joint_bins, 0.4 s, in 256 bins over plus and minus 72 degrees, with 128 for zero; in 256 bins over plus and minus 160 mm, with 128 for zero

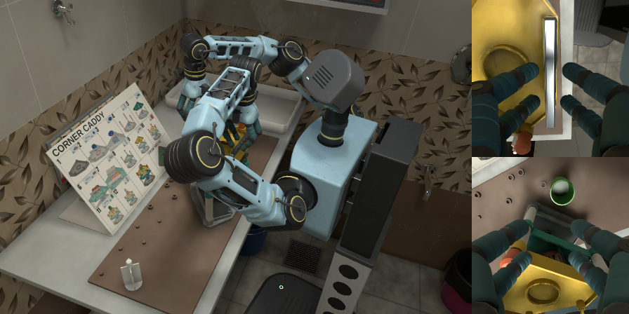R joints 128 -1 -100 59 -52 101 -17, 457 43 269, 0 0 -100, -22 -98 0, 38, tips 19 -27 131, 19 27 131, -19 27 131, -19 -28 131. L joints 143 36 -94 117 140 -95 88, 278 80 269, 1 -1 -100, -99 -11 -1, 21, tips 19 19 130, 19 -18 131, -19 -18 130, -19 18 130. Torso joints 612. Base. Camera -134 835 904, 38 -68 -63, -85 -52 4

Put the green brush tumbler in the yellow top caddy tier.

118 140 118 154 121 107 131 125 128 126 128 128 130 128 128 130 128 128 126 128 127 138 128 119 124 114 115 56 128 127 129 128 128 128 128 129 129 128 128 129 128 128 128 128
